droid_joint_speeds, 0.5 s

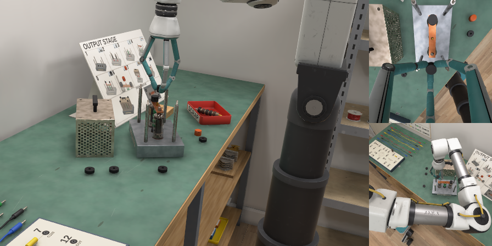R joints 55 57 -63 111 -109 93 48, 428 -220 203, 0 0 -100, -100 -3 0, 17, tips 0 -13 199, 12 8 199, -15 8 199. Torso joints 541. Base. Camera 8 906 560, 27 -89 -36, -94 -32 9

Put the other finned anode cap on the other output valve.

[-0.02, 0.00, 0.00, -0.02, -0.01, -0.02, -0.02, 0.99, 0.000, 0.000, 0.000, 0.000, 0.000, 0.000, 0.001, 0.003, -0.002, 0.000, 0.000, 0.000, 0.000]
